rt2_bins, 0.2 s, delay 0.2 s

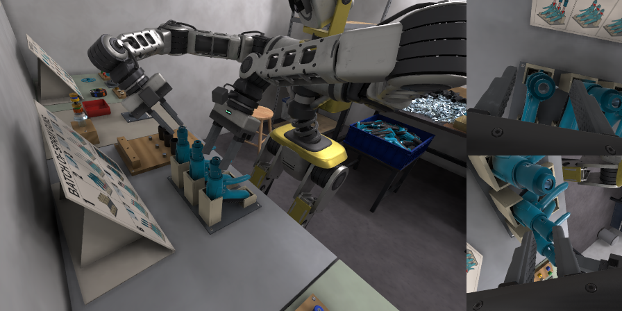R 451 -82 216, -51 35 -78, -84 -2 54, 20. L 416 61 192, 47 0 -88, 0 -100 0, 62. Base. Camera 672 426 497, -54 -63 -56, -80 60 8

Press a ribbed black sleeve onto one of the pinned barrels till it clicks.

0 117 93 103 115 102 153 187 127 128 113 128 128 126 111 128 128 128
